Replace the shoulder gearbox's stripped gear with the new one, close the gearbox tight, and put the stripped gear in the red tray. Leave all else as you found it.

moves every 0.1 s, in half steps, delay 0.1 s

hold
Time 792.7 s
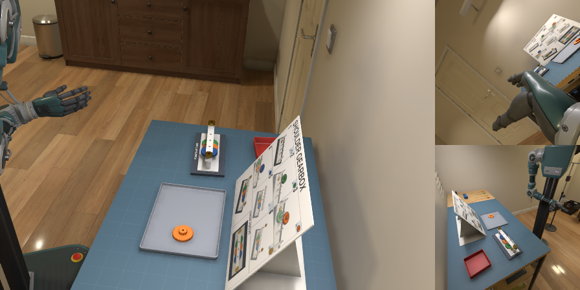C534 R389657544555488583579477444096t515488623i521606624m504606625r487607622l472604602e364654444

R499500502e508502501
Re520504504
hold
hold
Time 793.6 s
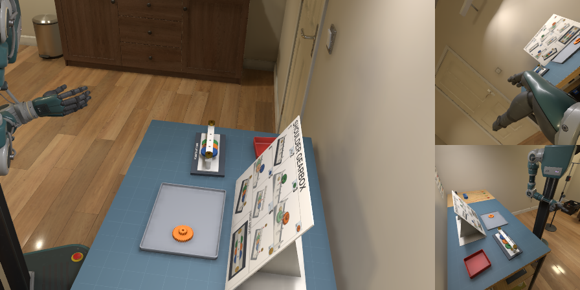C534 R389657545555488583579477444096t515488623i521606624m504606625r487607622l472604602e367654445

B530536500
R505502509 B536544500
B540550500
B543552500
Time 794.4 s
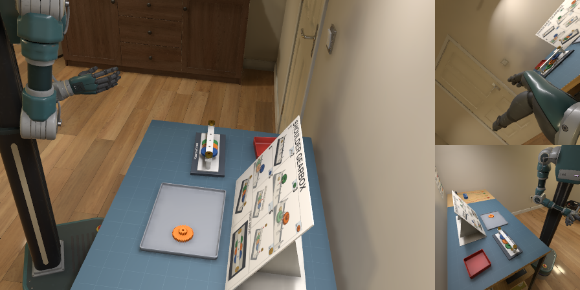C534 R406657589555489583579477444096t515488623i521606624m504606625r487607622l472604602e383654486

B525531500
B517521500
B508510500
hold
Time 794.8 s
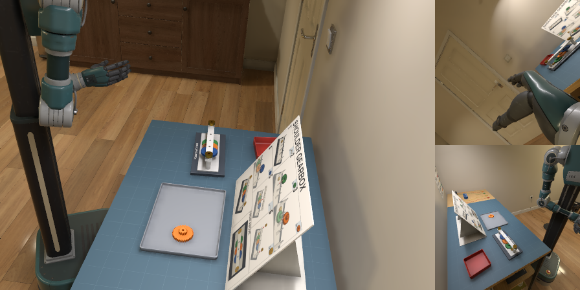C534 R412657604555489583579477444096t515488623i521606624m504606625r487607622l472604602e389654504

hold
hold
hold
hold
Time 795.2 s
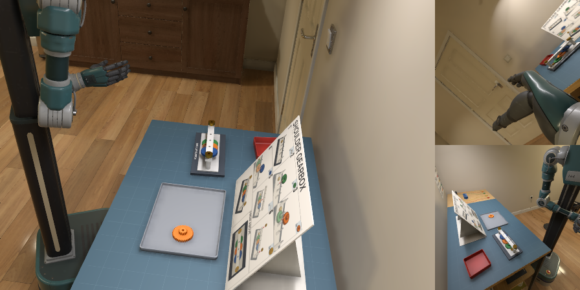C534 R411657602555488583579477444096t515488623i521606624m504606625r487607622l472604602e389654503

hold
hold
hold
hold
R502500501
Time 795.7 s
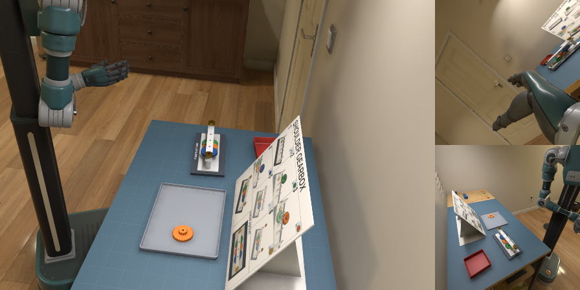C534 R411657603555488583579477444096t515488623i521606624m504606625r487607622l472604602e389654503

R506502502498498499500
R513504501496498498500e500500489
R522504500494496498500e496498483
R529506499490494498500e496496474
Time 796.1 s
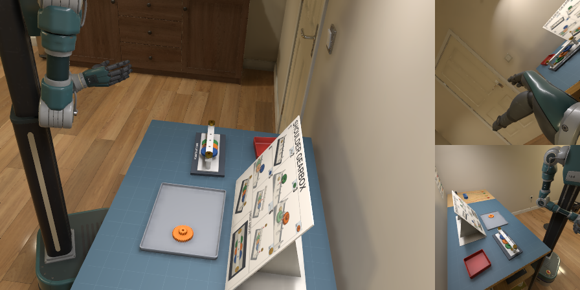C534 R413657603554489583580476445096t515488623i521606624m504606625r487607622l472604602e389654503

R538508498488492497500e498496469
R545508495485490494500e498494462
R553510492482488492500e497492455
R560512486480486491500e497490451
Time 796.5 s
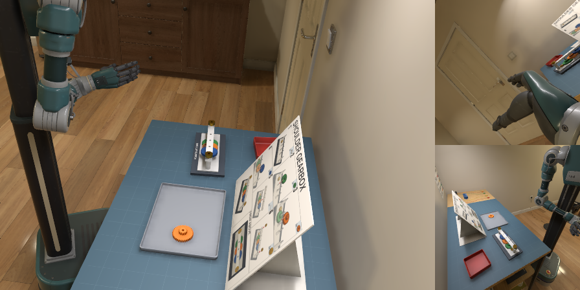C534 R421659602549495587582469452096t515488623i521606624m504606625r487607622l472604602e389654497

R565512480477486488500e498488447
R567512474471484486500e498486443
R570512467468482484500e500482439
R572514459464482483500e499478435
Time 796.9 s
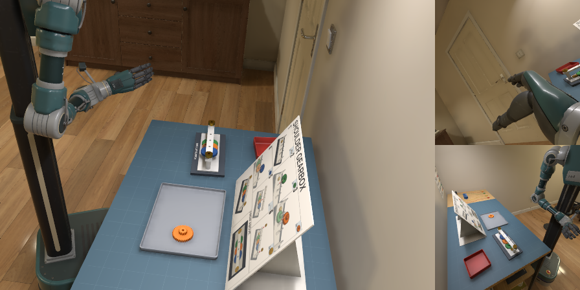C534 R434662598539507592583455468096t515488623i521606624m504606625r487607622l472604602e389651486

R571514450458480482500e502474434
R571514441452480480500e503470432
R567512433448478478500e504466430
R565514423444478478500e505464431
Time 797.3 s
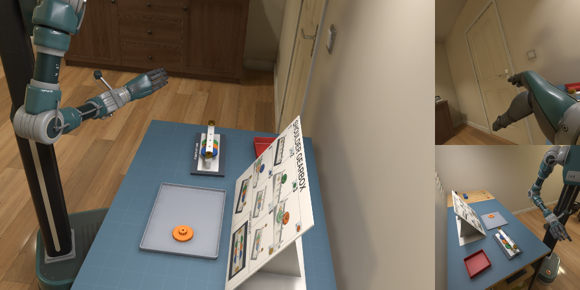C534 R449665586527534590577437501096t515488623i521606624m504606625r487607622l472604602e390644470

R562512415439480479500e507460431
R560510408437482480500e508458434
R558506403434482481500
R555502395432484482500
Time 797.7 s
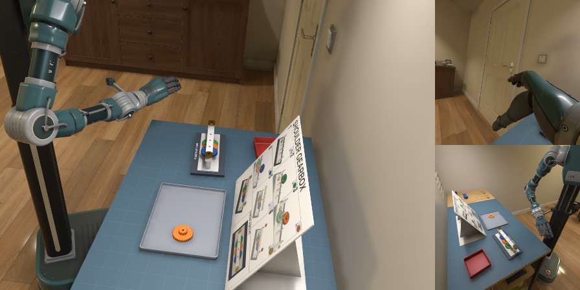C534 R460668569522562575567434535096t515488623i521606624m504606625r487607622l472604602e391638459

R553494390432488482500
R556488383435494485500
R563484377444504494500
R570480375454514500500
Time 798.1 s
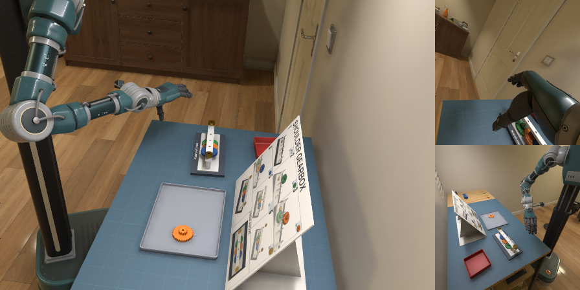C534 R472668545526587542556451567096t515488623i521606624m504606625r487607622l472604602e394629448

R569474384464520504500
R563466396470522505500e522456464
R556462409475522502500e522456468
R546462422480520500500
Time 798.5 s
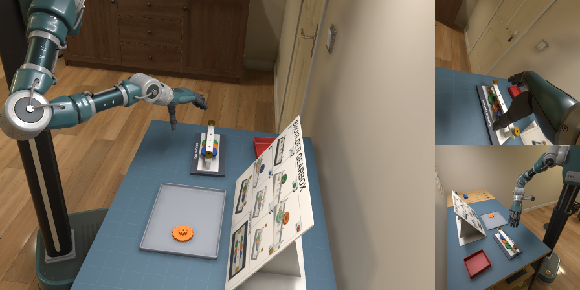C534 R486662521528595516566469568096t515488623i521606624m504606625r487607622l472604602e398620440

R538462436483518499500
R530464450487514501500
R523470462489510500500e513474484
R515480474492508499500e510478487
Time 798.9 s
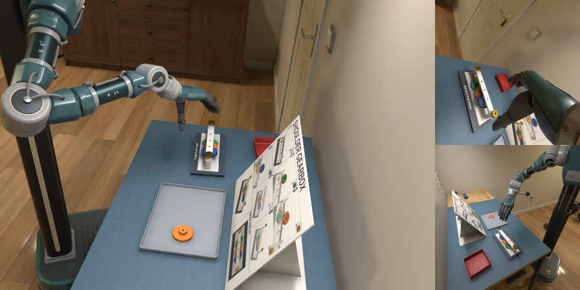C534 R494655508528596503573477564096t515488623i521606624m504606625r487607622l472604602e401614436

R508488486
R502494496
hold
hold
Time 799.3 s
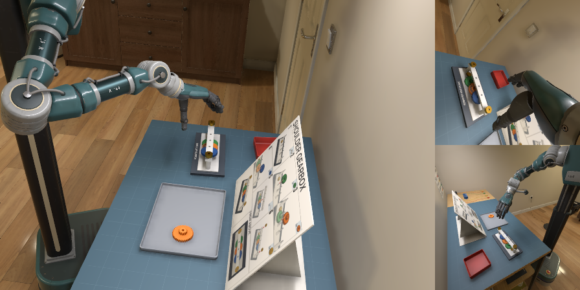C534 R495653505529596499575478562096t515488623i521606624m504606625r487607622l472604602e403611434

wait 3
R497498503
hold
R498500504
hold
hold
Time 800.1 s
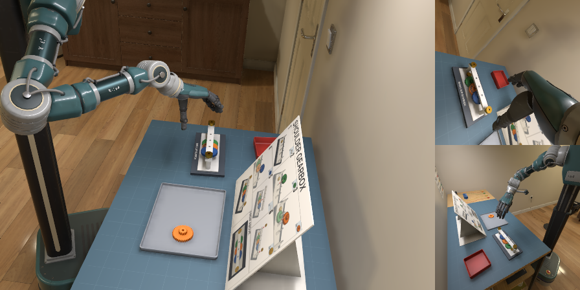C534 R495653505529596499575478562096t515488623i521606624m504606625r487607622l472604602e403611434

Rm500499500
Ri498500500m500488501r500494501l500499501
Ri496500500m500457488r500467498l502482507
Ri495500500m501443464r502439474l505451500
Rm502458455r502446453l507438474
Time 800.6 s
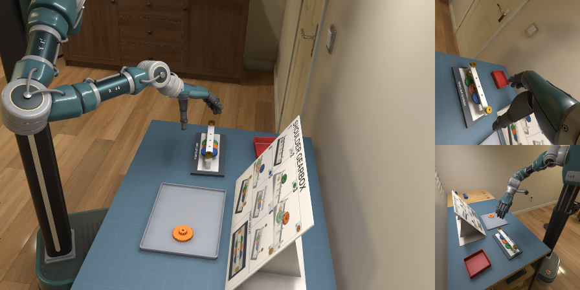C534 R495653505529596499575478562093t515488623i519606624m504587624r487594623l472599605e403611434

Ri498500500m502482467r504472453l505459454
Rm501496486r502494474l503487460
Rm500498493r500499492l500500481
Rr500500494l501500494
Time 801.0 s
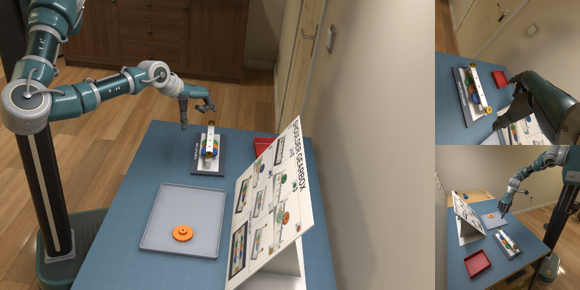C534 R495653505529596499575478562072t515488623i515605624m506544579r490540572l478539566e403611434

R499494502502512501500t500505501i500495501
R503488499505536504500t500510502i500490502
R507484499508558506500t500512501i500488501
R509486499509570508500t500511499i500487495
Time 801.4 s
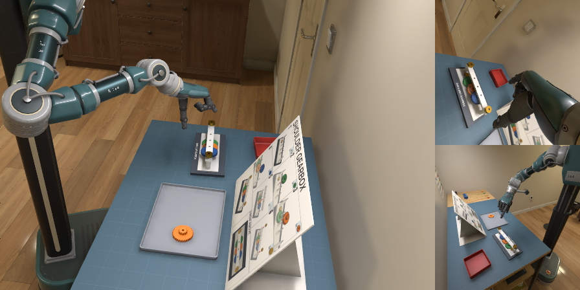C534 R495652504528596498581478554063t515493624i515600625m506543575r490540566l479539560e402616437

R510492498511576509500t500510494i500489491
R512496497511578509500t499511488i500489484
R512498497511578509500t501511484i501489487
R510498496509580508500t501510487i501490492
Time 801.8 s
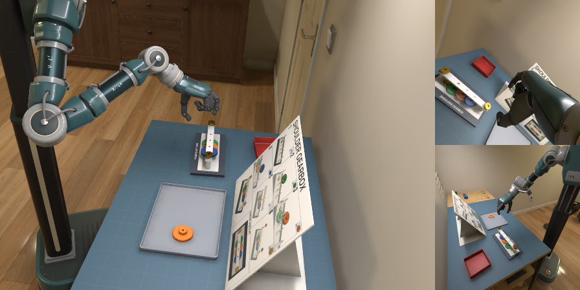C534 R497650503520598494598481506039t515509619i515582615m506543575r490540566l479539560e404635454

R511500494509580508500t501506493i501497497
R511500494509578508500t500503498i500497500
R509502493511578509500t500504500i500500501
R509504493511576509500t500506499i501493498m501500498r500500499l500501499
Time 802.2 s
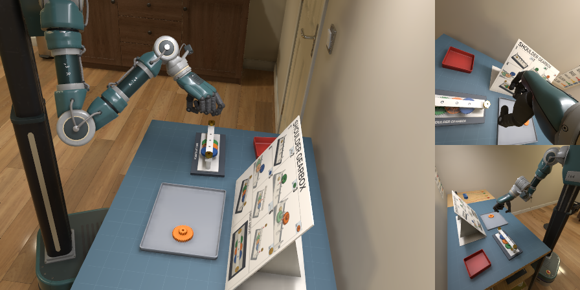C534 R500650502510599493587488453025t516518606i517574607m506543575r490540566l479539560e415647474

R509510493509574508500t500503500i500498500m500500499r500501500l500501500e545524619
R509524493509572508500t500505499i501493498m500500499r500500499l500500499e526524648
R504542495508560508500t500497500i500502501m500500501r500500501l500500501e507518638
R501558498504536506500t501499500e488510580
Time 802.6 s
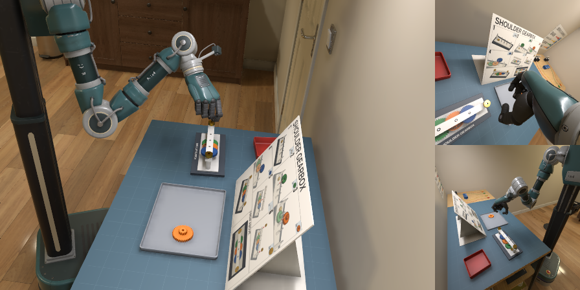C534 R502653500502600499553498415018t516523606i517569607m506543574r490541566l479539559e424652498

R499568497e471508527
R497572497e466506503
R496570498e466506499
R497568503e470504498
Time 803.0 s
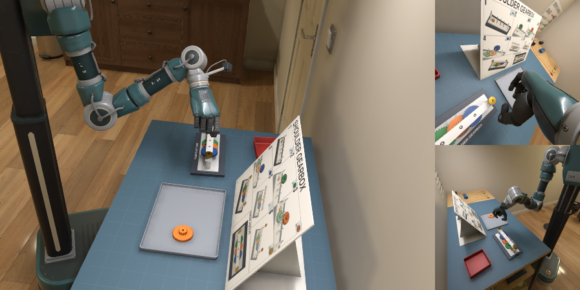C534 R502665500499600501539501408020t517522606i517571608m506543574r490540566l479539560e419654508

R498566504
R497560501
R497546501
R497524501
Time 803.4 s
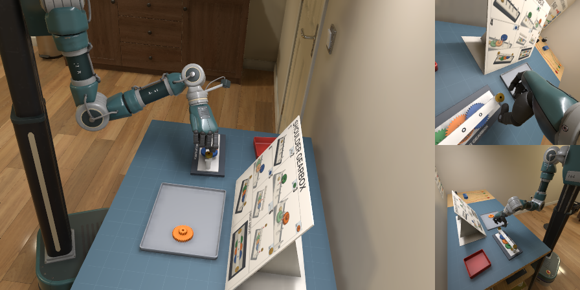C534 R502679500499600500539501408020t517522606i517571608m506543574r490540566l479539560e414655508

hold
hold
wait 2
R497496501
hold
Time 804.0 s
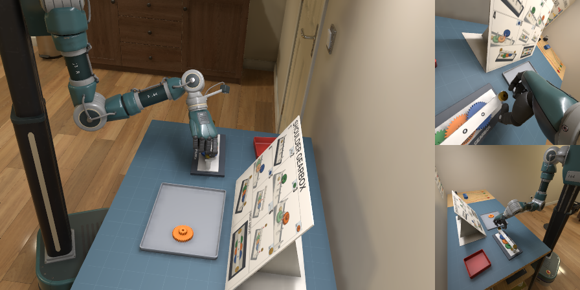C534 R502682500500600500539501408020t517522606i517571608m506543574r490540566l479539560e413655508

R498496499
hold
hold
hold
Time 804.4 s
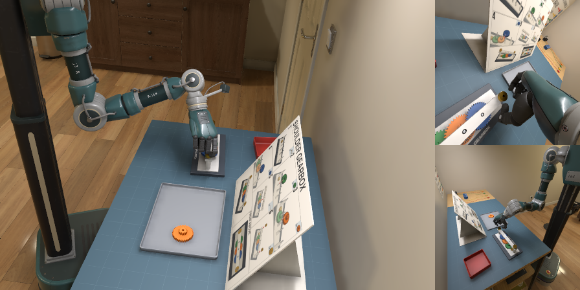C534 R502682500500600500539501408020t517522606i517571608m506543574r490540566l479539560e413655508

R501508503i500499500
R506518502t500505499i501495498m500500499r500500498l500500499
R506522502t500502500i500498500m500501500r500500499e504500491
R502518501t500505499i500496499m500500499r500500499e503500482
R498510499t500499501i500502501m500500501r500500501e500500485
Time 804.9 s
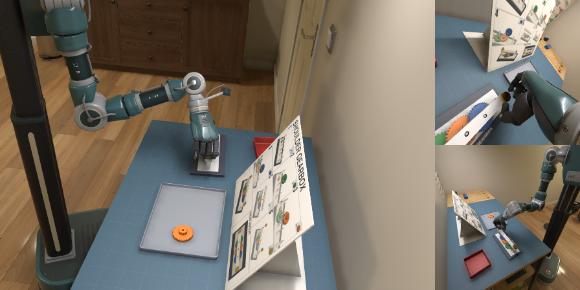C534 R503685500499600501539501408015t517525606i518568607m506544574r490540565l478539559e413655508

Ri500502501e499500493
hold
R497500503498500499500
hold
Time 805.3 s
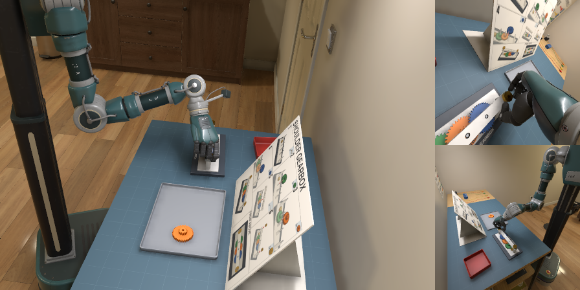C534 R503686500500600500539501408017t517525606i517570608m506544575r490540566l478539559e413655506

Rm500500499
hold
Rt500505500i500495500
hold
Ri500495500
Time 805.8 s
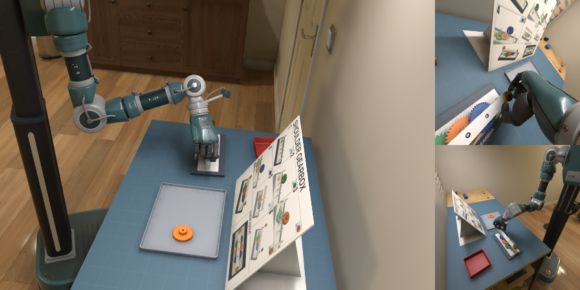C534 R503686500500600500539500408013t517527607i517567608m506544574r490540566l478539559e413655506

R499498502i500500499
Rt500501500
Rt500502500
R497498501t500503500
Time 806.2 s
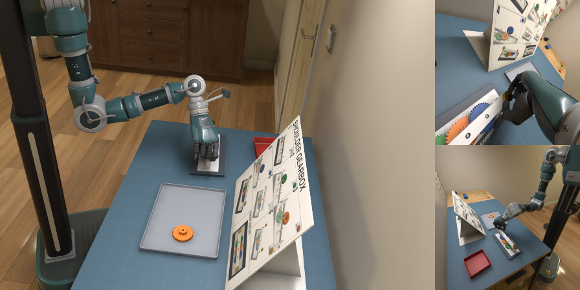C534 R503686500500600500539500408009t517531607i517567607m506543574r490540566l478539559e413655506

hold
Rt501503498i501495499m500500499r500500499
Rt501508495i502490496m500500497r500500497l501500498
Rt501512493i502487494
Rt501512494m500500497r500500497l501500497
R497498501500486500500t501513494i502487494m500500497r500500497e495498472
R498498499500460500500m500500497r500500497l500500498
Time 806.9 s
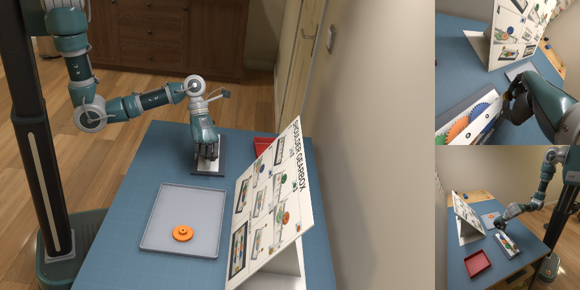C534 R503686500500600500539500408008t517531606i517565607m506544570r490540563l479539556e413655506

R500500500500428500500m500500497r500500497l500500498e464492406
R501500498500402500500m500500497r500500497l500501498
R501500498500386500500
R500502500500380500500m500500497r500501498l500501498e475442344
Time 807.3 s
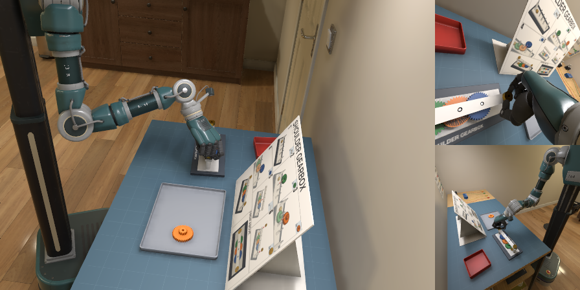C534 R504686499499600499586500449008t517531606i518565607m506544566r490540559l479540554e406651482

R502502501501380498500
R501502503502380501500
R500504504502384501500m500501499r499501499l500501499
R500504504502392501500
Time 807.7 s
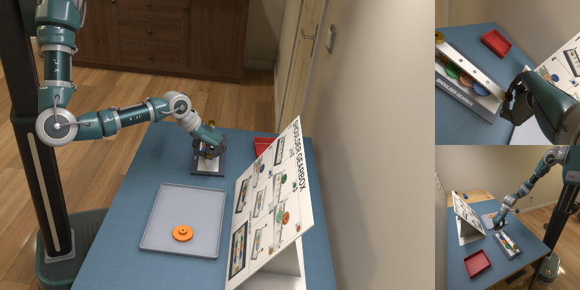C534 R504686499500600499598501519008t517531606i518565607m506544564r490541558l478541552e407639459

R498504506502402501500
R498504504502408501500t502514494m500501499r500501499l500500499e576412449
R498504504500412500500
R498504504500408500500
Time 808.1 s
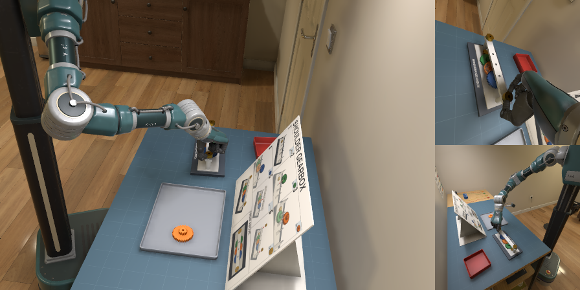C534 R504686500500600499559501581009t517530606i518564607m506545562r490542556l478542551e425615440

R498504506502398501500
R498504506502388501500
R497502507502382501500
R497502507500380500500
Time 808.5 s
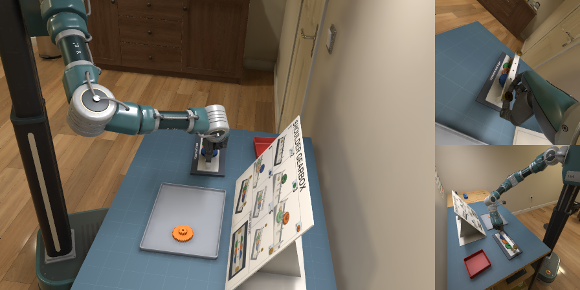C534 R505686500501600499499501600009t517530606i518564607m506545562r490542556l478542551e434616445

R494502508499380502500
R495502507499392502500
R495502507501434503500
R496502505501474503500e521496517
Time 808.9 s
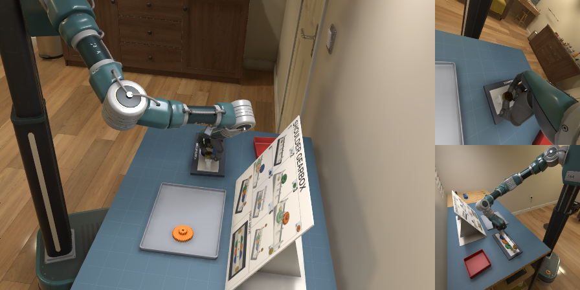C534 R505686500500600500429500570009t518530606i518564607m506545562r490542556l478542551e451619459

hold
hold
Rt501513494i502490495r500501500
R497500503500502500500t500506498i501495498
R497500503500506500500t500499500i500500501r500499500
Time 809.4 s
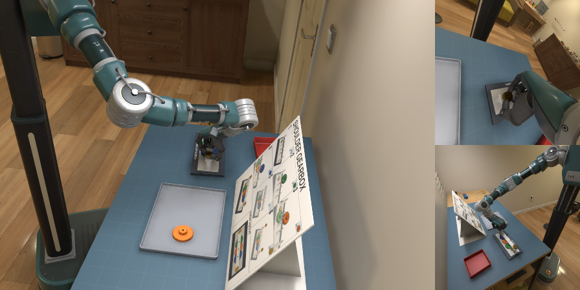C534 R504686500500600500427500569009t518530606i518564607m506545562r490543556l478542551e452618459

R497500503500512500500i500501500r500499500
R497500501500526500500t500498500i500502500
R497500501500542500500t500497500i500503500
R498500499498566499500t499496501i499504500
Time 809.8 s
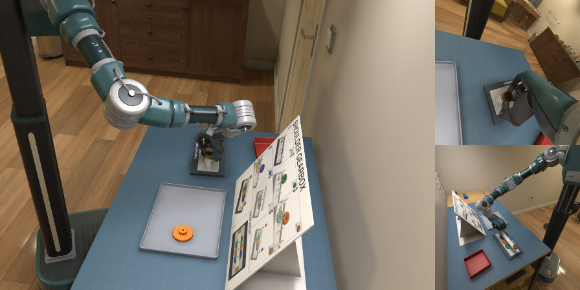C534 R505686500500600500437500578012t518528606i518566607m506545562r490542556l478542551e451619458

R498500499498588499500t499497500
R497500497501606498500m500499503r500499502l500499501
R497498497501616498500m500499506r500497503l501498505
R499498497501614498500r500499506l501499504
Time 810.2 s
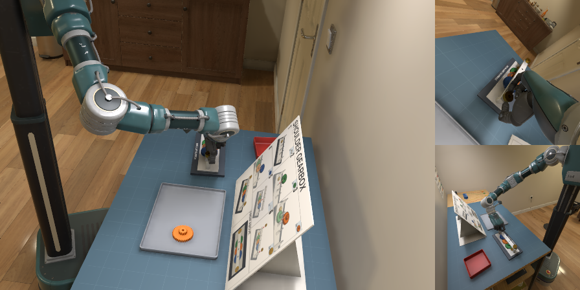C534 R504687500500600499494501600017t517525606i517569607m506545564r490541557l478541551e440617448

R499498502501606498500m500500506l501498504e436482460
R498498504501598498500m500500505r500500503l500499504e424524490
R497498503501596498500m500499505r500500502l500500504e411566521
R496500500499596497500r500500502e410588544
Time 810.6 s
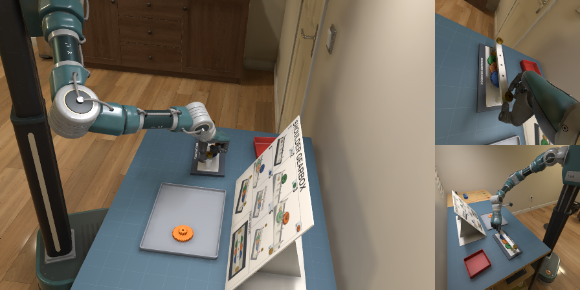C534 R505687500499600500562501579017t517525606i517569607m506544572r490540563l478539557e426615440

R496500500499602497500r500500502
R498498499498610499500r500500502
R498498499498618499500e439616639
R498498499496622498500
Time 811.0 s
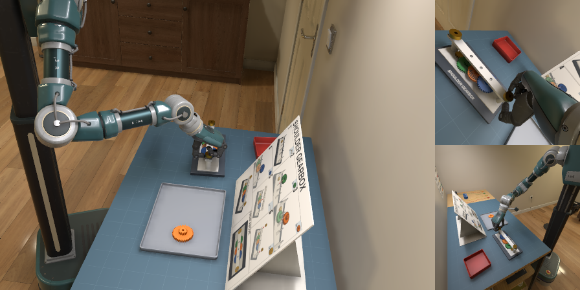C534 R504687499499600501598501519016t517525606i517569607m506543574r490540565l478540559e409634453

R497498503496624498500
R497498503497624501500e522560655
R496500505497626501500e555532612
R498498504497624501500e580512577
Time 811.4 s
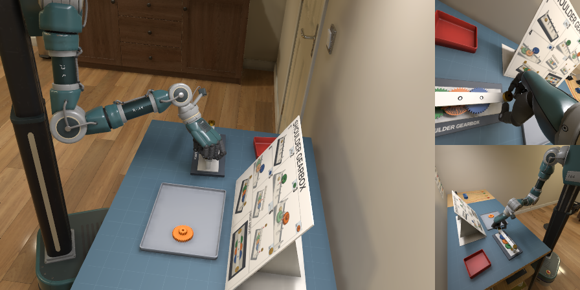C534 R503687499500600501579501439016t517525606i517569607m506543574r490540566l478540559e404652485

R498496504496592500500
R498496504497544501500
hold
R496498500
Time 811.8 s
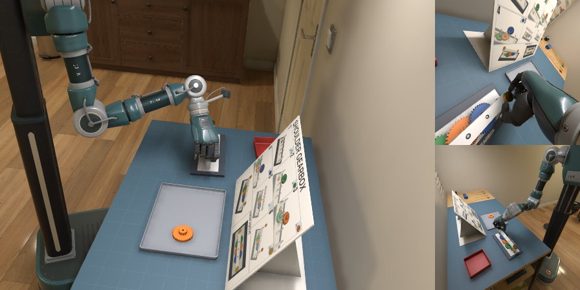C534 R504687500500600500539500408016t517525606i517569607m506543574r490540566l478540559e415654497

hold
Rt501504500i501496500
Rt501505500
Ri500495500
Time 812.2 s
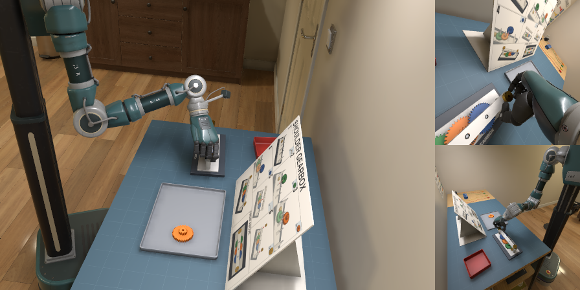C534 R503687500500600500539500408013t517527606i517567607m506543574r490540566l478540559e415654497

Ri500495500
Rt500500499i500498499
Rt500503498i501495497m500500497r500501498l501500498
Rt500507497i501492496r500500497
Rm500500497r500500497l501500497
R497498503500494500500t501509497i502491497m500500497r500500497e500498485
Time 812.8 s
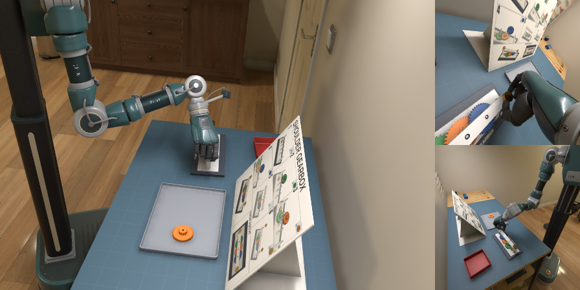C534 R503687499500600500539500408010t517529606i518564607m506543571r490540563l479540558e415654497

R497498501500468500500m500500497r500500497l500500498
R498498499500438500500i502490496m500500497r500500497l500500498
R500500500500408500500m500500497r500500497l500500498
R500500500500390500500e461456366
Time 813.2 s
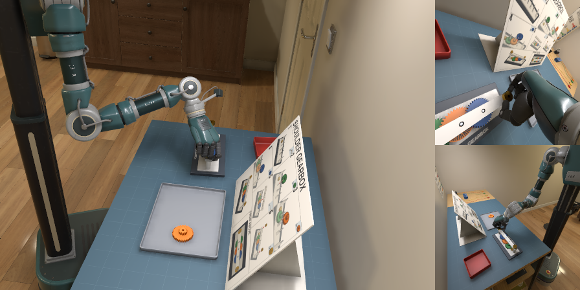C534 R503686499499600500563500422009t518529606i518565608m506543567r490540560l479540555e413653490

R502500501500382500500m500500497r500501498l500501498
R502500501502380501500
R501500503503380499500e521392348
R500502504503384499500m500501499r499501499l500501498
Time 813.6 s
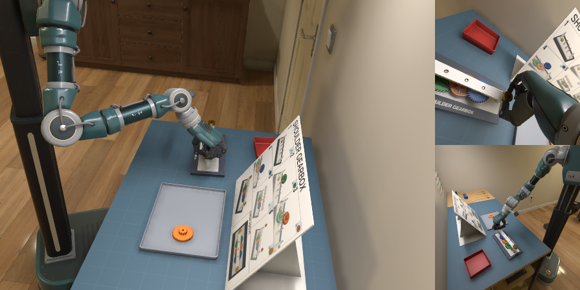C534 R504686499499600499600501493009t518529606i518564607m506543564r491541558l479541553e408642463

R498500504502396501500
R498500504502406501500
R498502504502414501500t500508497m500501499r500501499
R497500501500420500500
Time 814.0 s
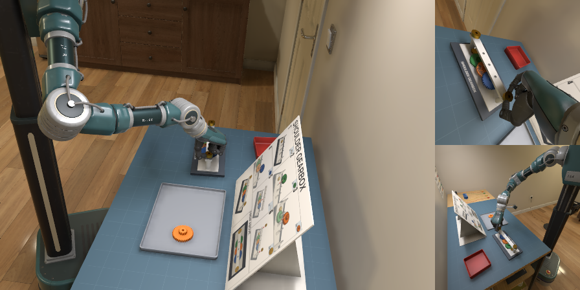C534 R504686499500600499580501560010t518529606i518564608m506544563r490542557l478542551e420617440

R497500501500426500500
R499500502500422500500
R499500502502410501500
R498500504502400501500
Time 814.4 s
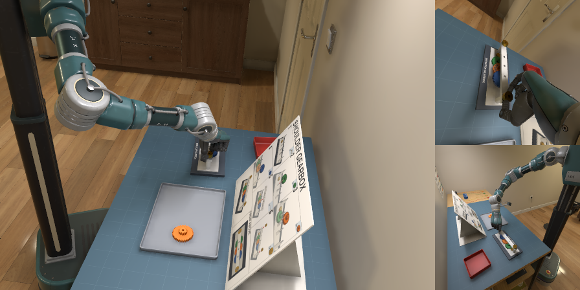C534 R505686500500600499538501593010t518529606i518564608m506545563r490542556l478542551e431608438

R498500506500390500500
R496500505500384500500
R496500505500380500500
R494498504499388502500e580506568
